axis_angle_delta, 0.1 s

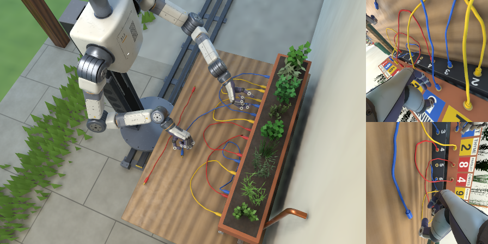R 455 -320 54, 23 -69 -68, 95 30 1, 16, tips 17 25 107, 17 68 108, 7 44 74, -10 40 66, -21 39 60. L 707 -18 168, 99 4 -16, 6 83 55, 27, tips 15 -26 124, 24 -68 125, 6 -68 125, -10 -40 66, -21 -39 59. Base. Camera 746 -736 1422, -23 37 -90, 94 32 -10

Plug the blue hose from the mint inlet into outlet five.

right position: -0.7 -0.4 -2.7; rotation: 0.00 -0.03 -1.00 1.0; gripper: 1.6; thumb: 0.0 -0.1 0.0; index: 0.0 0.1 0.0; middle: 0.0 0.0 0.0; ring: 0.0 0.0 0.0; little: 0.0 0.0 0.0
left position: 0.0 0.0 0.0; gripper: 2.7; thumb: 0.0 0.0 0.0; index: 0.0 0.0 0.0; middle: 0.0 0.0 0.0; ring: 0.0 0.0 0.0; little: 0.0 0.0 -0.1
base: 0.0 0.0 0.0
